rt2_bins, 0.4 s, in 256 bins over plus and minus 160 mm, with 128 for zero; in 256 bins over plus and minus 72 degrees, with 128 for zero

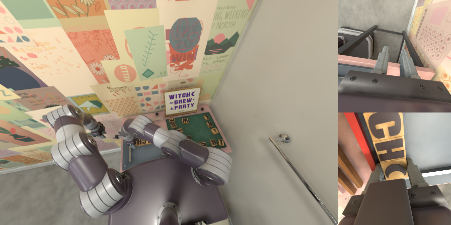R 383 196 26, -1 0 -100, -100 0 1, 55. L 473 410 85, 0 0 -100, 100 1 0, 28. Base. Head -12 54. Camera 14 -11 899, 57 -12 -81, -20 -98 0

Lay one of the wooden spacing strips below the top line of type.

0 129 105 158 128 128 132 106 130 112 127 128 128 128 178 128 128 128 128 128
